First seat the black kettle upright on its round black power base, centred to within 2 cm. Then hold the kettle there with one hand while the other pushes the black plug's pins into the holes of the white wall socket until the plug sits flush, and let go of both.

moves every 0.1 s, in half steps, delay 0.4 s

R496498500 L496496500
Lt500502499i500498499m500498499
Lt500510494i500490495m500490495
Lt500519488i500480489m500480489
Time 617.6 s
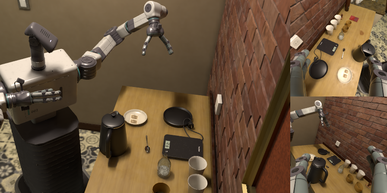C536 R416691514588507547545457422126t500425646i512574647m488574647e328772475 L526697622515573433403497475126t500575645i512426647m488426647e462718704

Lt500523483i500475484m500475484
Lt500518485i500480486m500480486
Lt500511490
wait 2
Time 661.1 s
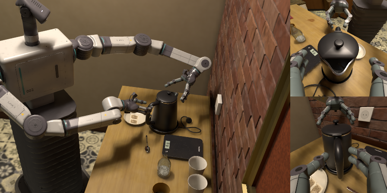C536 R516767596580535548552500414043t500469645i512530647m488530647e387745521 L556760622432559457448501585126t500579643i512422644m488422645e503710666

L516518545494460492500
L514518545494460494500
L516518547494460494500
L516518547494462492500
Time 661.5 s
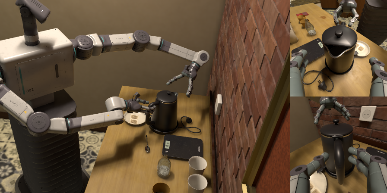C536 R520768598580535548552500414043t500469645i512530647m488530647e389745526 L562761631446560441430506571126t500579643i512422644m488422645e501707672

L516518545494462492500
L514516542494466494500
R496496500 L511512534494472494500
L507508522496480496500
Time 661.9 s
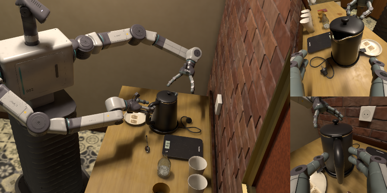C536 R520768598580535548552500414043t500469645i512530647m488530647e389745525 L566765640467559426413512548126t500579643i512422644m488422645e495703683

L500502512
hold
L496496500
hold
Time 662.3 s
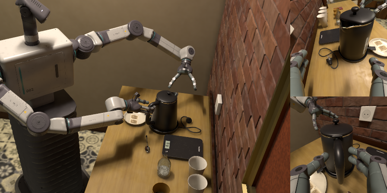C536 R520768598580535548552500414043t500469645i512530647m488530647e389745526 L570769648487556418405518527126t500579643i512422644m488422645e490699689

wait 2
L498496498
L498498496500498500500
hold
L496496500
hold
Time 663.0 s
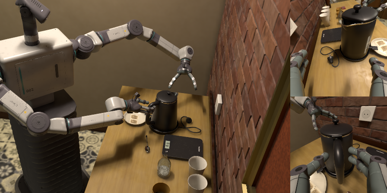C536 R520768598580535548552500414043t500469645i512530647m488530647e389745525 L571770649489556418405518524126t500579643i512422644m488422645e489698690

Rt500501500i500499500m500499500 Lt500496502m500503501
Rt500507500i500493500m500493500 L498500500t500490502i500506502m500508502
R496498502t500512500i500488500m500488500 L498506500500496498500t500486502i500511502m500513502
R496500502t500512500i500488500m500488500 L498510502500494498500i500510502
Rt500506499i500495499m500495499 L498510504498494498500t500493500i500510501m500512500
Rt500501500i500499500m500499500 L500512502498494498500t500493500i500511501m500511500
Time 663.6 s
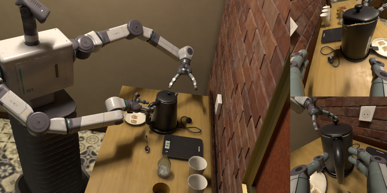C536 R520768598580535548552500414043t500470645i512530647m488530647e389745525 L571770649490556418404518524126t500579644i512422644m488422645e489698690

Rt500504499i500497499m500497499 L500516500498492498500i500512500m500511500e504514498
Rt500520492i500484495m500483495 L502520502500490498500t500494500i500512500m500512500
Rt500534480i500472487m500471487 L502522502498488498500t500495500i500511500m500512500
Rt500539473i500468483m500466482 L502524504498488498500t500494500i500512500m500512500
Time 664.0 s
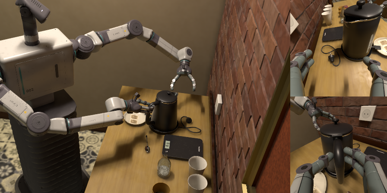C536 R520769598580535548552500414021t500481646i512519647m488520647e389745526 L572772649493556417404519521113t500565646i512433646m488436647e489698690

Rt500536476i500472485m500469484 L502524502498488498500t500493499i500512500m500512500
Rt500534479i500474487m500470485 L502526500498488498500t500492499i500512500m500512500
Rt500533480i500474488m500471486 L502528500498488498500t500491500i500512500m500511500
Rt500533481 L502530502498488498500t500491500i500510500m500505500
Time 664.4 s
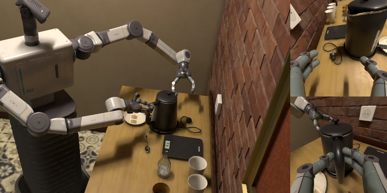C536 R520769598580535548552500414017t500483645i512516646m488518646e389746526 L573777649499555416403520514092t500558646i512447647m488450647e488699690

Rt500532481i500475488 L504530500498486496500t500491500i500505500m500504500
L504532498500486496500t500491500i500504500
Ri500475489m500472487 L504530498500488498500t500490500
Rt500532482 L504526494498492498500t500493499i500508499m500507499
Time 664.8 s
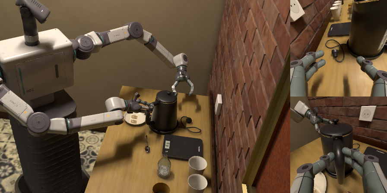C536 R520769598580535548552500414016t500484644i512515645m488518646e389746526 L574784650507553416402521505070t500549645i512461647m488464647e489700690

L504526488498494498500t500499500i500501500m500501500
Rt500531482 L503524482500494498500t500499500i500501500m500501500
L503524482t500498500i500497500m500498500
L501522484500496500500
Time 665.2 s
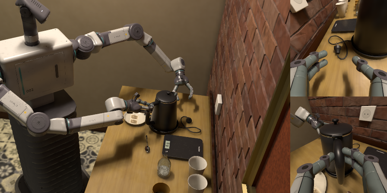C536 R519769598580535548552500414016t500484644i512515645m488518646e389746525 L576791650516552416403523496054t500538646i512467647m488467647e490702688

L501518486i500499500
L501514484m500499500
L501508486
L500508488
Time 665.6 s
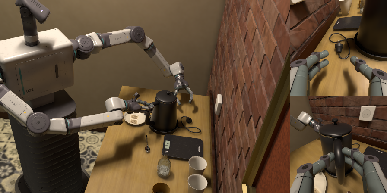C536 R519769598580535548552500414016t500484644i512516646m488518646e389746525 L577797646519551416403524492049t500535645i512469647m488469647e492705686

L500508488
L500504492
hold
hold
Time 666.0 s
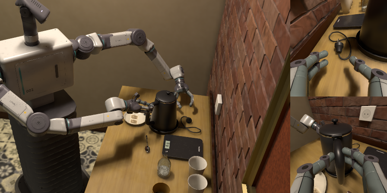C536 R519769598580535548552500414016t500484644i512516646m488518646e389746525 L578801643520551416403524491048t500533645i512468647m488468646e494707683

L499506486498500500500i500501500m500501500
Rt500530483i500476489 L503514472496500500500t500497500i500502500m500502500
L506522460494500498500t500491499i500507499m500506499
L508522460t500497500i500502500m500502500
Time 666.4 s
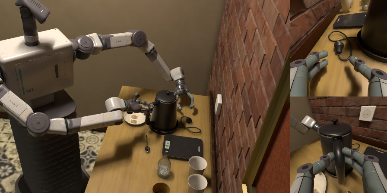C536 R519769598580535548552500414016t500484644i512516646m488518646e389746525 L579802642520551416403524491048t500533645i512468647m488468646e495708682

L506522460t500502500i500499500m500499500
L505518464500498500500
L505516466
L505512470
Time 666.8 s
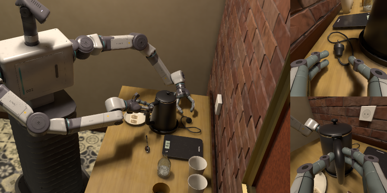C536 R519769598580535548552500414016t500484644i512516646m488518646e389746525 L580806636520548415403524490040t500528645i512472646m488471646e497711678

L501506480
hold
hold
hold
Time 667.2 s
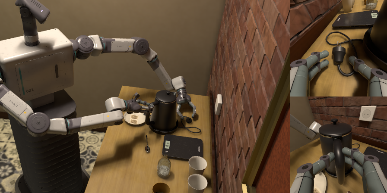C536 R519769598580535549552500414016t500484644i512516646m488518646e389746525 L582811628521548415403524490045t500532645i512470646m488470646e499716673

L498496498t500496500i500505500m500504500
L498496496500498500500
Lm500504500
Lt500496500i500505500m500504500
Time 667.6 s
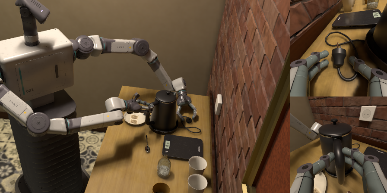C536 R519769598580535549552500414016t500484644i512516646m488518647e389746525 L582812627521548415403524490045t500532645i512470646m488469646e499717672

Lt500496500i500504500m500504500
Li500504500m500504500
Lt500496500i500504500m500504500
L496496500t500496500i500504500m500504500
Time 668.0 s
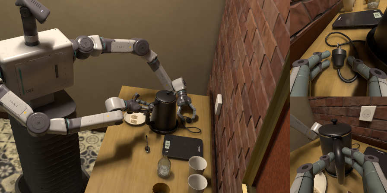C536 R519769598580535549552500415016t500484644i512516646m488518647e389746525 L582812626522548415403523489038t500528645i512474646m488473646e499717672

Li500504500m500504500
Lt500501500i500499500m500504500
Lm500504500
Rt500529484m500471485 Lm500504500
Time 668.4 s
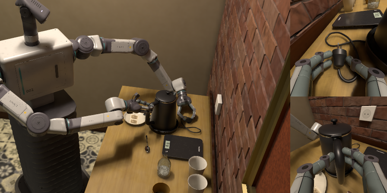C536 R519769598580535549552500415016t500484644i512516646m488518647e389746525 L582812626522548415403523489029t500524645i512478646m488478646e499717672

Lm500504500
Lm500504500
Lm500504500
Lm500504500
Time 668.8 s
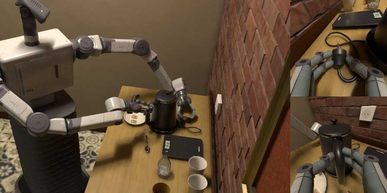C536 R519769598580535549552500415016t500484644i512516646m488518647e389746525 L582812626522548415403523489027t500524645i512478647m488482646e499716672

Lm500504500
Lt500494498i500505498m500504498
Lt500483494i500513496m500511495
Lt500478492i500516495m500514494
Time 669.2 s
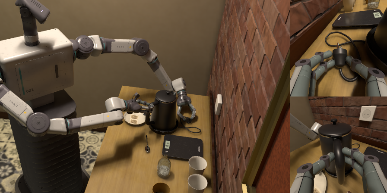C536 R519769598580535549552500415016t500484644i512515646m488518647e389746525 L582812626522548415403523489026t500525645i512478647m488486646e499716672

Lt500478492i500515495m500516493
Lt500475489i500519493m500519491
Lt500472486i500522491m500523488
hold
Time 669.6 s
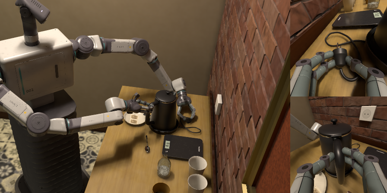C536 R519769598580535549552500415016t500484644i512515646m488518647e389746525 L582812626522548415403523489021t500522644i512481645m488488646e499716672

Lt500471486i500523490m500524488
L498492500t500472486
L496474504
L494452508498498500500
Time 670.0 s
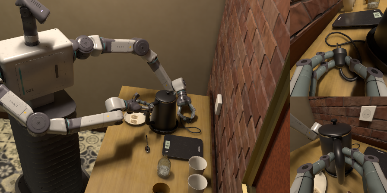C536 R519769598580535549552500415016t500484644i512515646m488518647e389746525 L582812626522548415403523489019t500521644i512481646m488488646e499716672

L496428512494494506500
L500418512490490512500
L504424512487484519500t500470485i500525489m500526487
L506444506483480525500t500472486i500524490m500524488
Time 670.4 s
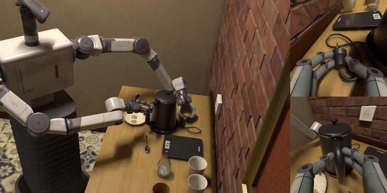C536 R519769598580535549552500415016t500484644i512515646m488518647e389746525 L582809626522548415403524489019t500521644i512481646m488488646e499715673

L508452502481478527500
L510454502481478527500
L510454506481478527500
L508454504481478527500
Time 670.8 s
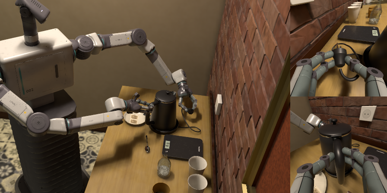C536 R519769598580535549552500415016t500484644i512515646m488518647e389746525 L583795629525544414403512478019t500521644i512481645m488488646e495707682

L508454502481478525500
L506452498481476525500
L500454490481474523500
L493454480479472521500e473486529
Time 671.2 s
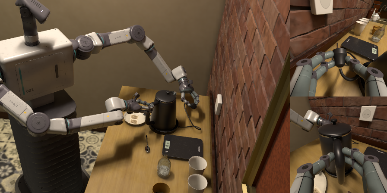C536 R519769598580535549552500415016t500484644i512515646m488518647e389746525 L586786629531538413408489463019t500521644i512481646m488488646e492703686

L489454474479470519500
L489454472481472517500
L487454470481472517500
L487454470481470517500
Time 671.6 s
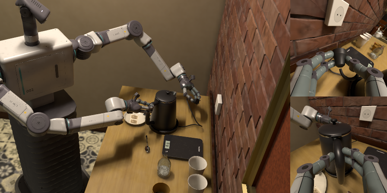C536 R519769598580535549552500415016t500484644i512515646m488518647e389746525 L587777628540532414420468450019t500521644i512481646m488488646e488699690

L487452472481470519500
Rt500529485m500470484 L489452472481472519500
L491462474483476515500
L493472478486482513500
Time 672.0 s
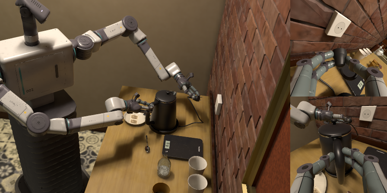C536 R519769598580535549552500415016t500484644i512515646m488518647e389746526 L586768622554526420437450441019t500521644i512481646m488488646e481696697

L495478482490484512500t500472487
L501482478489486514500t500466482i500528487m500528485
L517492465483490523500t500463478i500531484m500531482
R498496500 L532504461481494529500i500532484m500532482
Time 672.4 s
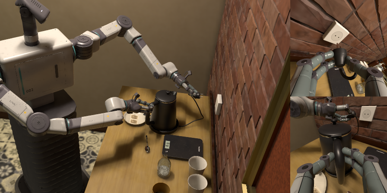C536 R519769598580535549552500415016t500484644i512515646m488518646e389746526 L585760617565524428455436438019t500521644i512481646m488488646e474699703

Rt500528486i500477490m500471485 L538506460481498529500t500468482i500528487m500528485
L535510467483500525500t500467482
L531506473485500521500t500468483
L525506475489498518500e523542475
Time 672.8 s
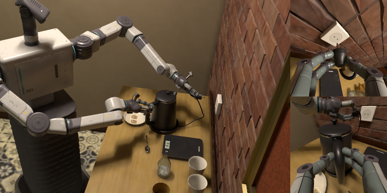C536 R519769598580535549552500415016t500484644i512515646m488518646e389746526 L587759612568526431469425442019t500520644i512481645m488488646e475699702

Ri500478490 L515500479492500512500t500464479i500532484m500531482e523512477
Rt500527486 Lt500462477i500533483m500533481e514500487
Rm500472485 L498492496498500500500
Lt500465480i500531485m500531483
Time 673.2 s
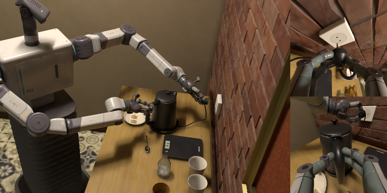C536 R519769598580535549552500415016t500484644i512515646m488518646e389746525 L595761605563529428484414451019t500520644i512481645m488488646e480710697

L496492500t500469484i500527488m500527486
Lt500473487i500524489m500524488
L494494500
hold
